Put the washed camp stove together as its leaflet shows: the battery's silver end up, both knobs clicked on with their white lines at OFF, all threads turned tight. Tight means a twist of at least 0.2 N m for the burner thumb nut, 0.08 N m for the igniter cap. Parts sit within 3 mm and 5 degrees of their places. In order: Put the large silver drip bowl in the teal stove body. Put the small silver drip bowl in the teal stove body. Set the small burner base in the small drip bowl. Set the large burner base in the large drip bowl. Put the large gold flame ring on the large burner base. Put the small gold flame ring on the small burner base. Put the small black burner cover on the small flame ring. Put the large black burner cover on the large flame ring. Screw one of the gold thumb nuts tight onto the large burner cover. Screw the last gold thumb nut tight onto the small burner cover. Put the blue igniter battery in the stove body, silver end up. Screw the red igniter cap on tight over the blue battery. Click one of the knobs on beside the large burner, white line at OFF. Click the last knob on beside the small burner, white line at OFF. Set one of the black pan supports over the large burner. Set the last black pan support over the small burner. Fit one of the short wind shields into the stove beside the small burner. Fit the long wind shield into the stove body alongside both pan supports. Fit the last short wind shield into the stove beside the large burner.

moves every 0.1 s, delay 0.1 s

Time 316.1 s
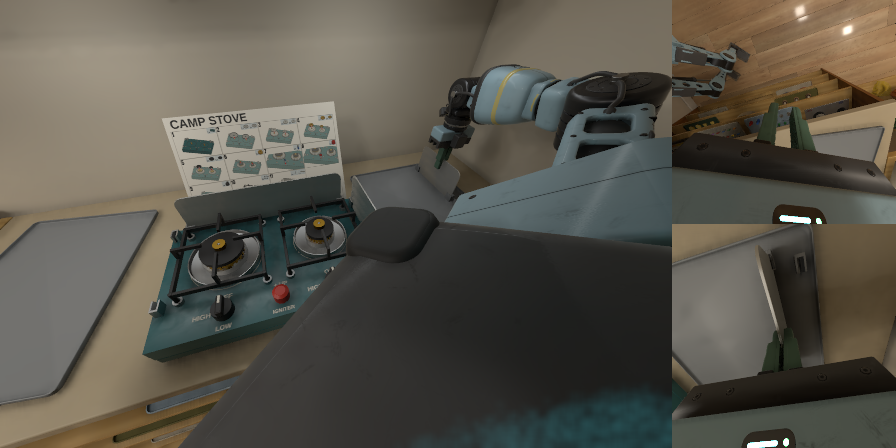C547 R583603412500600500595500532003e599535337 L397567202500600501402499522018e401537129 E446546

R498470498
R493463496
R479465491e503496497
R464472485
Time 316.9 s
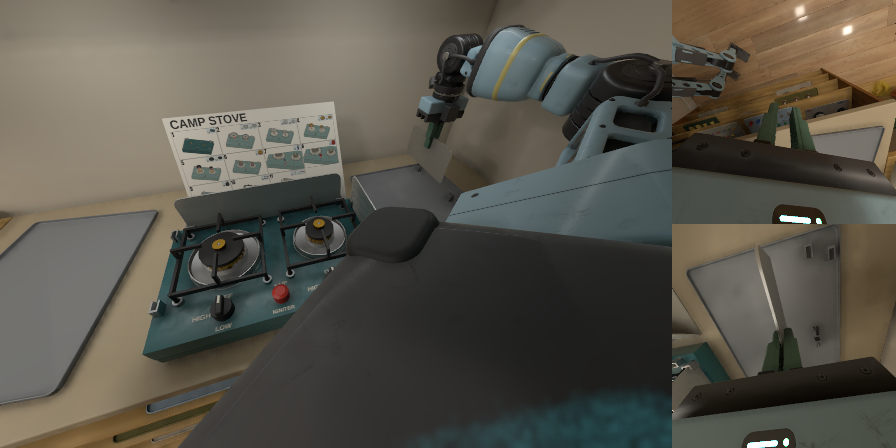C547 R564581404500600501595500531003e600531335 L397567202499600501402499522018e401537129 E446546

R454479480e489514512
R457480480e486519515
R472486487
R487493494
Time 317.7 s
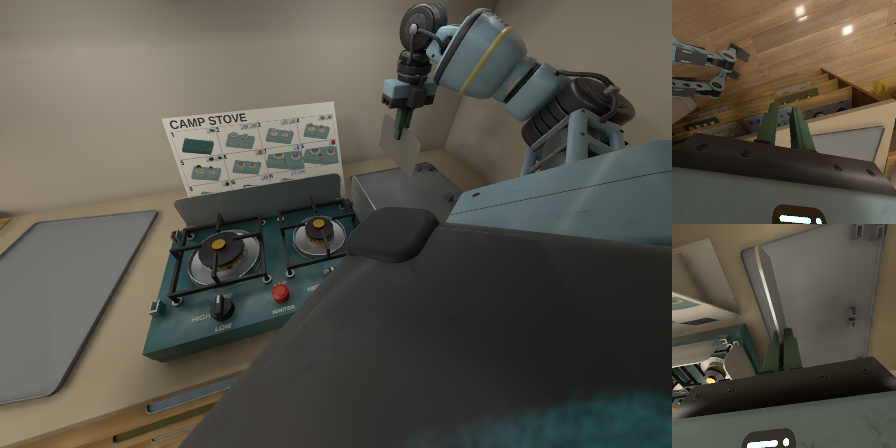C547 R540569393500600500595500531003e593539342 L397567202499600501402499522018e401537129 E446546

R495497498
R495497498
R494497497
R494497497
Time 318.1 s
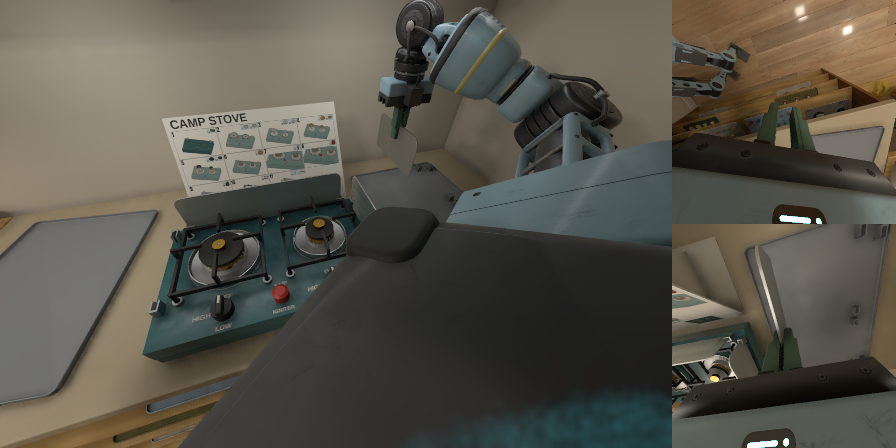C547 R538568392500600500595500531003e592540343 L397567202500600501402499522018e401537129 E446546

R494497497
R495497497
R495498497
R495498497
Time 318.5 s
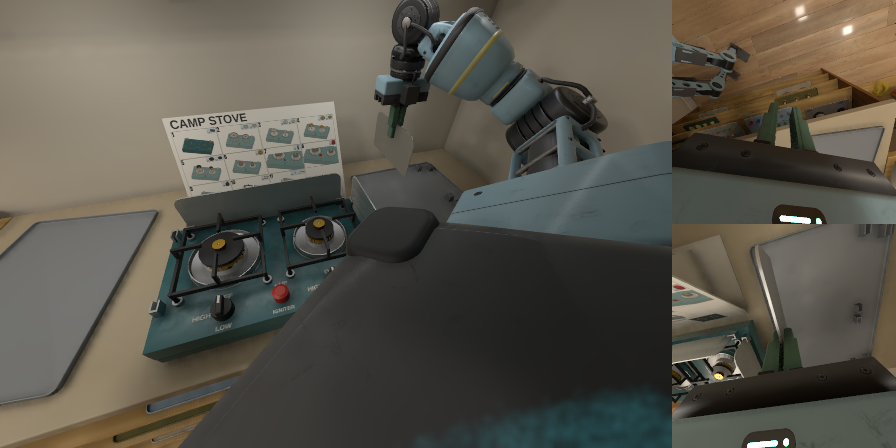C547 R535567390500600500595500531003e590543345 L397567202500600501402499522018e401537129 E446546

R495498497
R494497497e496503503
R494498497e495503504
R494498497499500500500e494503504
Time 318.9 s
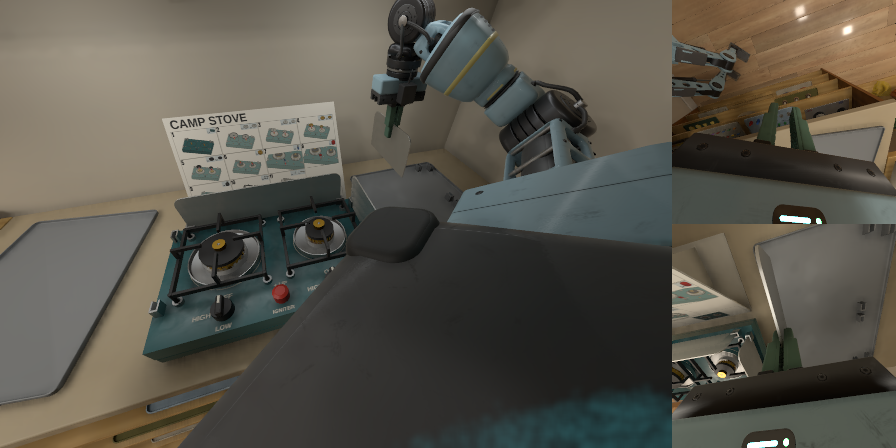C547 R532567389500600500595500531003e588544346 L397567202500600501402499522018e401537129 E446546

R494498497
R494496498e496500502
R494497497e497499502
R494496497e497498502
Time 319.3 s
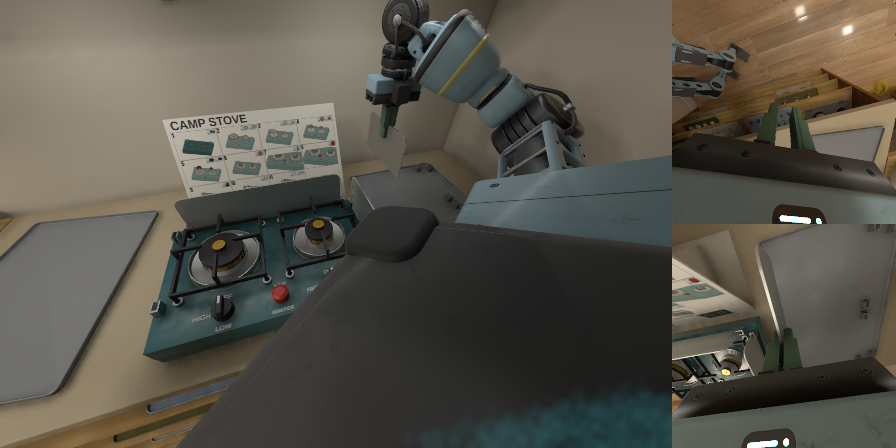C547 R529566388500600499595501531003e586545347 L396568202500600501402499522018e401537129 E446546

R495497497e497498502
R495497497e497498502
R494497497
R494496497e497498502
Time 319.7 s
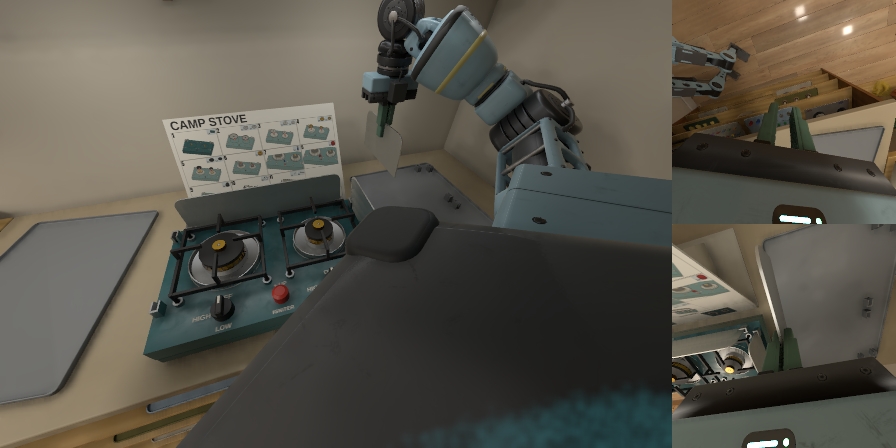C547 R527565387500600499595500531003e585544348 L396568202500600501402499522018e401537129 E446546

R495497497
R495497497e497498502
R494497497
R494496497
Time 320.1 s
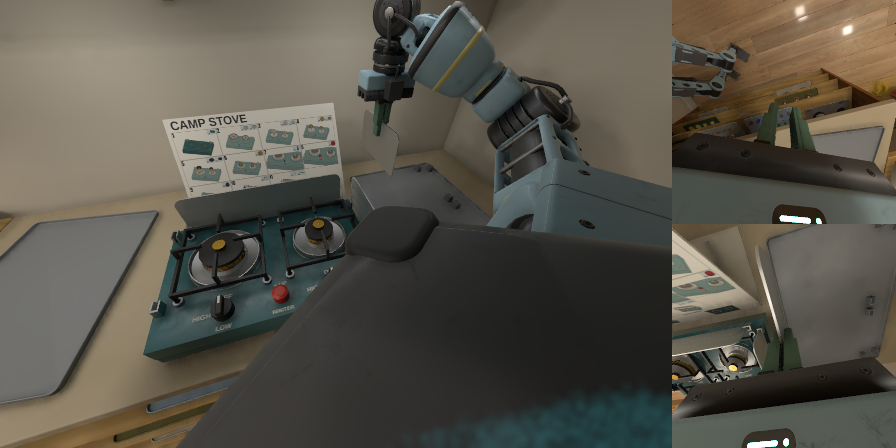C547 R525563386500600500595500531003e583543348 L396568202500600501402499522018e401537129 E446546

R494497497
R488494494
R473487486
R460482479
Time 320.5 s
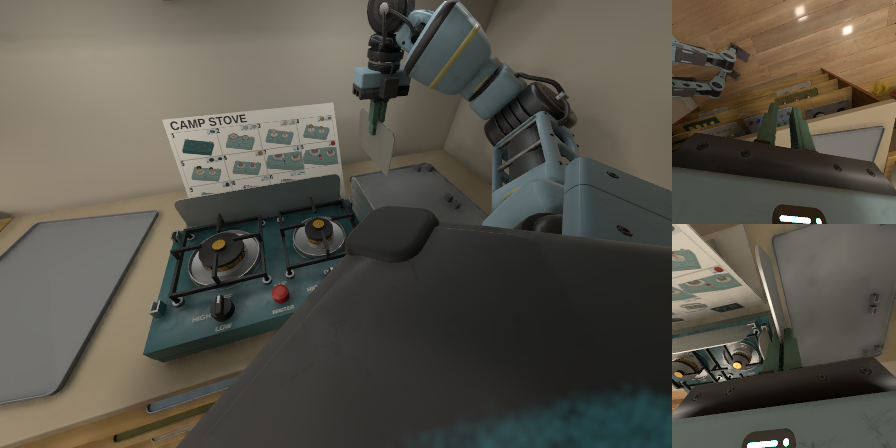C547 R521562384500600500595500531003e581541349 L396568202499600501402499522018e401537129 E446546

R454484476
R453489474e471476506 Le499500500
R454494474e473476504
R453496473500501500500e467482505
